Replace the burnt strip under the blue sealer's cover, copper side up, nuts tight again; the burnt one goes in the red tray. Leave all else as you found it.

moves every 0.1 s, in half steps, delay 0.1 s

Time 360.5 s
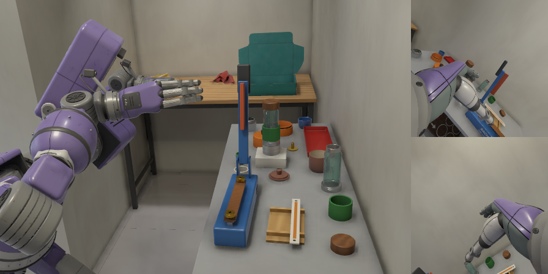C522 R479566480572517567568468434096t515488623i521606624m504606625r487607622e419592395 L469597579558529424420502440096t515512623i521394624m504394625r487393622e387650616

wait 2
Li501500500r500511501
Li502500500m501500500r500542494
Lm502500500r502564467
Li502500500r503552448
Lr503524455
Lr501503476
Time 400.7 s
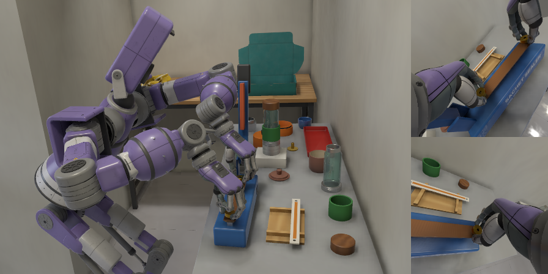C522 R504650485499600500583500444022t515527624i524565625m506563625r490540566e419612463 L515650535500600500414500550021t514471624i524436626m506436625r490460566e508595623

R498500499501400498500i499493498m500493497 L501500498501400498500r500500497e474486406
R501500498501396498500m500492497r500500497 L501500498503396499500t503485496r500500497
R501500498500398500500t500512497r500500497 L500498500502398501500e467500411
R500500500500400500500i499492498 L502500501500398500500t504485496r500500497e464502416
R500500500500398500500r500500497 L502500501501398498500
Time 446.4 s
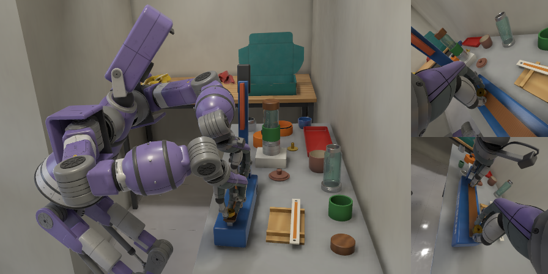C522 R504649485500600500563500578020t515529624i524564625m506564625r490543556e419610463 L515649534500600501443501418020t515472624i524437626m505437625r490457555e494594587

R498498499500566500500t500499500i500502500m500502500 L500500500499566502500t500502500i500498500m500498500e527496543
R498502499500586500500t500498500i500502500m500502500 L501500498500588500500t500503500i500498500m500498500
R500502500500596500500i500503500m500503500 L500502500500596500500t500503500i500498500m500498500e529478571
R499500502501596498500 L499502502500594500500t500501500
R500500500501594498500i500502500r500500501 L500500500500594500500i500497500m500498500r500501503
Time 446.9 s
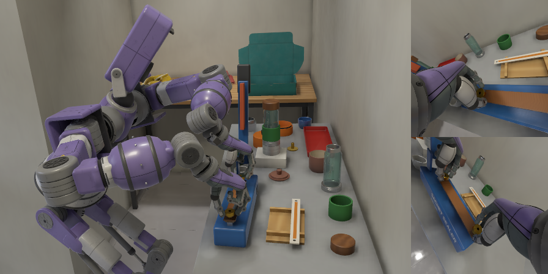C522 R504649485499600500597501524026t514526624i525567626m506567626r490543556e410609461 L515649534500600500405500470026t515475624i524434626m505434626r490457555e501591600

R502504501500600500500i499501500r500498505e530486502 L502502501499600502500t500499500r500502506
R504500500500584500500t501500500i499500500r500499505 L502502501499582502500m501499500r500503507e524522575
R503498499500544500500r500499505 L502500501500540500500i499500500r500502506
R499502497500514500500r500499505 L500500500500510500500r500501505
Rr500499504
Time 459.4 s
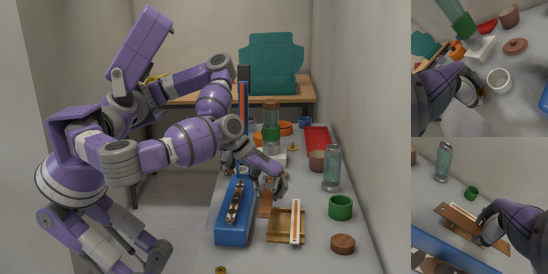C522 R533652505499600500598501479028t515524624i523567625m506567625r490542557e443607473 L509670587500600500433500426019t514471625i524437625m506437625r490457555e506590632

R503546499
R500530500e500506500
R500514500
hold
R500502500
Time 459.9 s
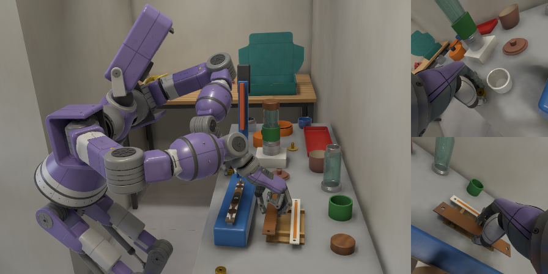C522 R534662504500600500598500479028t515524624i523567625m506567625r490543556e444611473 L508670587500600500433500426019t514471625i524437625m506437625r490457555e506589632

hold
hold
hold
hold
R503512499
R503524499500498500500
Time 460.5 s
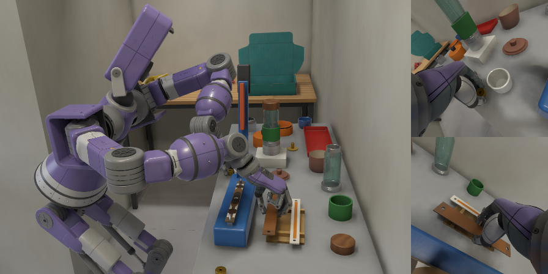C522 R535663504500600500598500479028t515524624i523567625m506567625r490543556e444611473 L508670587500600500433500426019t514471625i524437625m506437625r490457555e506589632

R503526499
R500520500
R500510500
hold
hold
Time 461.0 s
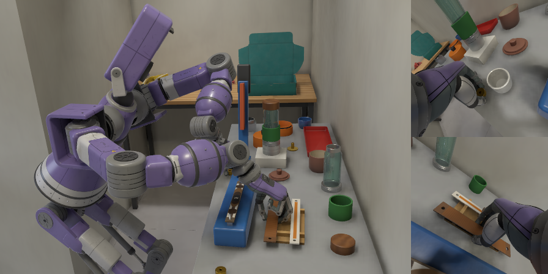C522 R535668504500600500598500480028t515524624i523567625m506567625r490543556e444613473 L508670587500600500433500426019t514471625i524437625m506437625r490457555e506589632

hold
Rt500507498i500496499m500497499 Lt500492498i499504499m500504498
Rt501500500i500499500m500499500 Lt500501500i500501500m500501500
Rt500499500i500501500m500501500 Li500499500m500499500
Rt500499500i500502500m500502500 Lt500501500i500498500m500498500
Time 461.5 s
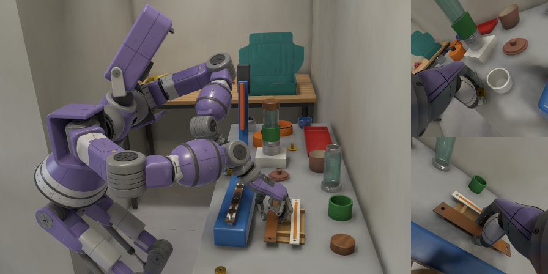C522 R535668504500600500598500480029t515523624i524567625m506567625r490543556e444613473 L508670587500600500433500426021t514473625i524437625m506437626r490457555e506589632

Rt500499500i500503500m500503500 Lt500501500i500497500m500497500
Rt500498500i500503500m500503500 Lt500502500i500497500m500497500
Rt500498500 Lt501507500i500492500m500492500r500502504
Rt500499500i500502500m500502500r500499504 Lt501506500i500494500r500503506
Rr500499505 Lt501504500r500502507
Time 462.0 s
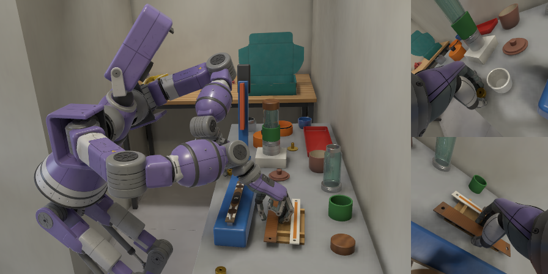C522 R535668504500600500598500480035t515521624i524571625m506571625r490543556e444613473 L508670587500600500433500426032t515477625i524430625m506430626r490458557e506589632

Rt500501500r500499505 Lr500501506
Rr500499505 Li500499500r500500505
Rr500499505 Lm501500500
R500498500r500499504
L500498500
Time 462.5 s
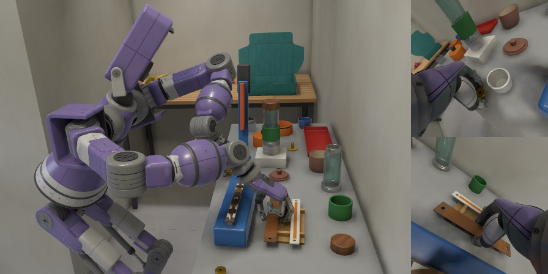C522 R535668504500600500598500480036t515521624i524572625m506572625r490541564e444613473 L508670587500600500433500426038t515480625i524427625m506427626r490459566e506589632

R500490500 L500492500
R500478500 L500480500
R500464500499498497500 L498466499
R500450500494492495500 L496452498499502497500
R497436496491488491500 L488446489498508495500
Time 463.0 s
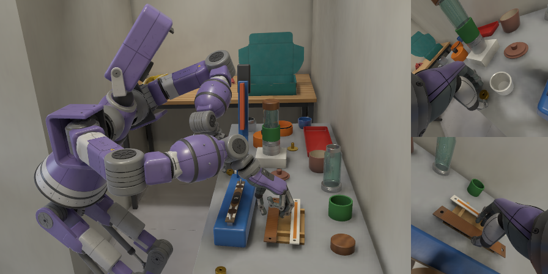C522 R535662504501600499598499481036t515521624i524572625m506572625r490541565e444612473 L508665587500600500433500426038t515480625i524427625m507427626r490459566e506587633

R497420492490484488500e480466490 L472444476494518490500
R496422473489482487500 L460446455491526486500
R492436446487480486500 L461452437491530486500
R493458422485480485500 L464458425489532486500e480466447
R492484406486480484500 L467462420490532484500e478464443
